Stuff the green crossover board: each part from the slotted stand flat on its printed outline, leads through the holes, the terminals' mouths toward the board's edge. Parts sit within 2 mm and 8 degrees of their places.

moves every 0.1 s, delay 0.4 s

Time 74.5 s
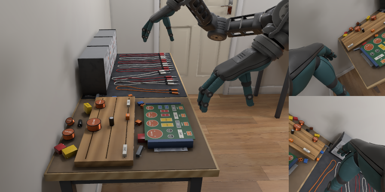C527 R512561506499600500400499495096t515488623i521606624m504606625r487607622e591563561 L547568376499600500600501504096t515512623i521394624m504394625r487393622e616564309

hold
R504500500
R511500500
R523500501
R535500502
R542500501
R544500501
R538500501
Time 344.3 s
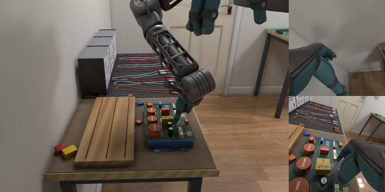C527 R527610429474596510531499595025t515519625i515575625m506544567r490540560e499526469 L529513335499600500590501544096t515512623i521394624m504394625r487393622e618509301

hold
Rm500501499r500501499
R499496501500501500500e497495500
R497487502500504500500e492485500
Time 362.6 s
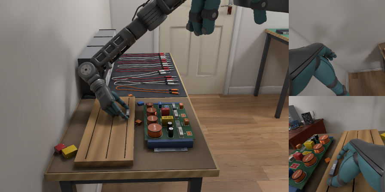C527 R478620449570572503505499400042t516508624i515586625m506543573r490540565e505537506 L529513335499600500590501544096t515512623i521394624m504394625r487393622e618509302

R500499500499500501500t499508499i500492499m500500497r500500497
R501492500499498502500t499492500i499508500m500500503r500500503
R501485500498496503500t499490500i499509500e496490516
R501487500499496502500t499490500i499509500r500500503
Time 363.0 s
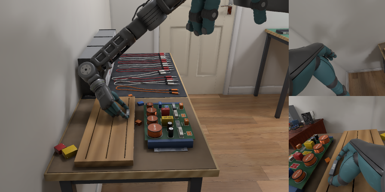C527 R478620449570572503506499400027t516518624i516576625m506544572r490540563e505537506 L529513335499600500590501544096t515512623i521394624m504394625r487393622e618509302

R500494500499498501500t500497500i500502500
R501500500t500501500i500499500
hold
hold
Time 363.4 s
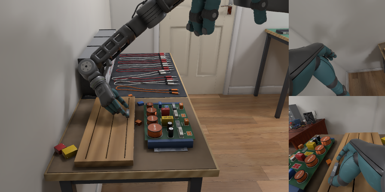C527 R478615449567574505510498400039t515510624i515584625m506543574r490540566e504534510 L529513335499600500590501544096t515512623i521394624m504394625r487393622e618509301

hold
R501497500499497502500t500509500i500491500
R501494500498494504500t500512500i500488500
R501494501497490507500t500511500i500488500
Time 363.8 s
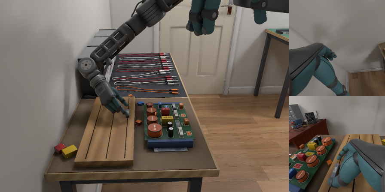C527 R478615449567574505510497401038t515510624i515583625m506544574r490540566e504534511 L529513335499600500590501544096t515512623i521394624m504394625r487393622e618509301

R501496501496488509500t500509500i500490500
R502498501495486510500t500507500i500495500
R502499501495485511500t500502500i500496500
R502499501495485511500t500502500
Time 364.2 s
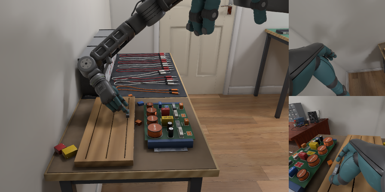C527 R478614449563578508518495402023t515521624i515572625m506544574r490540566e503533512 L529513335499600500590501544096t515512623i521394624m504394625r488393622e618509302

R502499501494485511500i500497500
R503499502494485510500t501506499i501492498m500500498r500500498
R503500502494484510500t500501500i500497500m500500499r500500499
R503500501494484510500t501506499i501494499m500500498r500500499
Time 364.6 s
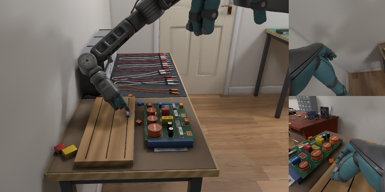C527 R479614450548587513538493408014t515526624i515567625m506544574r490540566e503531514 L529513335499600500590501544096t515512623i521394624m504394625r487393622e618509302

R502499501494485510500t499499501i499504501m500500501r500500501
R502499502493485510500e499493509
R503500503492485509500t499497501
R502500503491485509500
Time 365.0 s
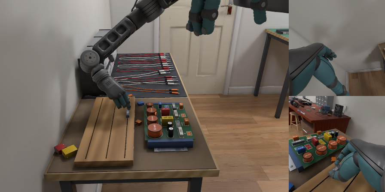C527 R479614451532594514558492419008t515529624i516562625m506543573r490540565e503530516 L529513335499600500590501544096t515512623i521394624m504394625r487393622e618509302

R502499503491485508500
R502499503491485508500
R502500503491484507500
R502500503490484506500
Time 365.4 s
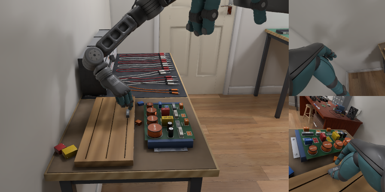C527 R479614451516598508574493434011t515528625i515565625m506544574r490540566e503528520 L529513335499600500590501544096t515512623i521394624m504394625r487393622e618510301

R501500503489485506500
R501500503489485505500
R501500504489485505500
R501500503489485504500
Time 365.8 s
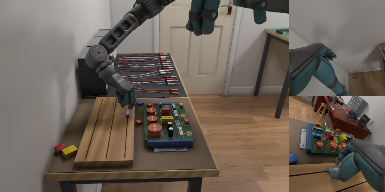C527 R480614452506600497588494452011t515528625i515565625m506544574r490540566e504527523 L529513335499600500590501544096t515512623i521394624m504394625r487393622e618510301

R501501504489485504500
R500501504489485504500
R500500503489485505500
R500500503490486505500
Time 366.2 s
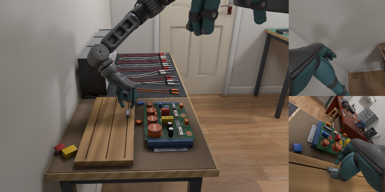C527 R480613453501598482596494473011t515528625i515565625m506544574r490540566e505527525 L529513335499600500590501544096t515512623i521394624m504394625r487393622e618510301

R501501503491487504500
R501504502493491502500e500499500
R500506501495494501500
hold
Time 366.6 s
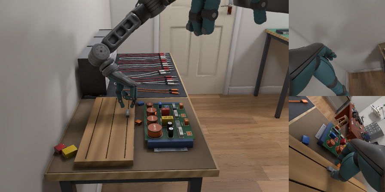C527 R480613454500594467600498494011t515528625i515565625m506544574r490540566e506527527 L529513335499600500590501544096t515512623i521394624m504394625r487393622e618510301

hold
hold
R499504501500498501500
R499509501500497501500
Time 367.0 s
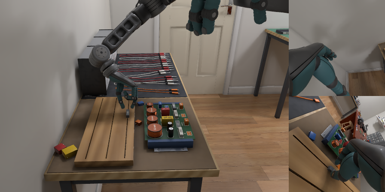C527 R480615454501592460600500504011t515528625i515565625m506544574r490540566e506527527 L529513335499600500590501544096t515512623i521394624m504394625r487393622e618509302

R499511500
R500509499500499500500
R500505500
hold
Ri500501500
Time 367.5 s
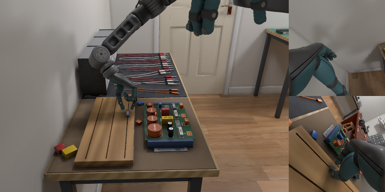C527 R480617454501592460600501506011t515528625i515565625m506544574r490540566e506529525 L529513335499600500590501544096t515512623i521394624m504394625r487393622e618509302

Rt501507500i501495500
hold
Rt500506500
Rt500504500i501494500
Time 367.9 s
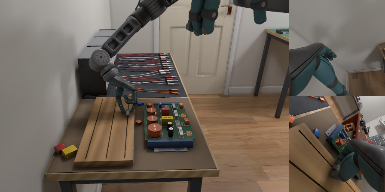C527 R480619454502592460600501507012t515528625i515565625m506544574r490540566e506529524 L529513335499600499590501544096t515512623i521394624m504394625r487393622e618509302

Rt500505498i501493498
Rt501511496i502487496m500500497r500500497
Rt501515495i502484494
R500496500i502486495m500500497r500500497
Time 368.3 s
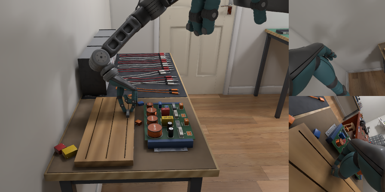C527 R480619454502592460600501507003t515535625i515562626m506544574r490540566e506529524 L529513335499600500590501544096t515512623i521394624m504394625r487393622e618509302

R500491500m500500497r500500497
R499488499t501512496i502488496m500500497
R499490499t501507498i501492498m500500497r500500497
R500494499t501506498i501494498m500500497r500501497
